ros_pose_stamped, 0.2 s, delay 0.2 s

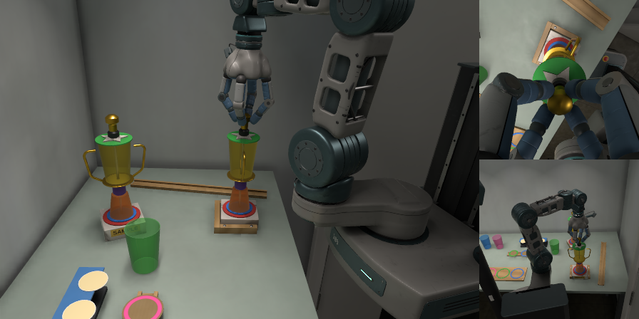R 312 -268 299, 0 0 -100, -83 56 1, 24, tips 0 -21 157, 23 0 157, 0 22 157, -21 0 157. Base. Camera 578 498 553, -29 -86 -41, -95 30 5
pose: {position: {x: 0.3118, y: -0.2679, z: 0.2991}, orientation: {x: 0.467, y: -0.884, z: -0.003, w: 0.001}}
gripper: {position: 0.0241}
thumb: {thumb_x: 0.0000, thumb_y: -0.0210, thumb_z: 0.1570}
index: {index_x: 0.0225, index_y: 0.0000, index_z: 0.1571}
middle: {middle_x: 0.0000, middle_y: 0.0222, middle_z: 0.1568}
ring: {ring_x: -0.0207, ring_y: 0.0000, ring_z: 0.1574}
base: {forward: 0.0000, left: 0.0000, turn_left: 0.000}

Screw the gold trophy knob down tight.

pose: {position: {x: 0.3113, y: -0.2687, z: 0.3000}, orientation: {x: 0.468, y: -0.884, z: -0.003, w: 0.001}}
gripper: {position: 0.0293}
thumb: {thumb_x: 0.0000, thumb_y: -0.0244, thumb_z: 0.1573}
index: {index_x: 0.0258, index_y: 0.0000, index_z: 0.1573}
middle: {middle_x: 0.0000, middle_y: 0.0257, middle_z: 0.1570}
ring: {ring_x: -0.0243, ring_y: 0.0000, ring_z: 0.1577}
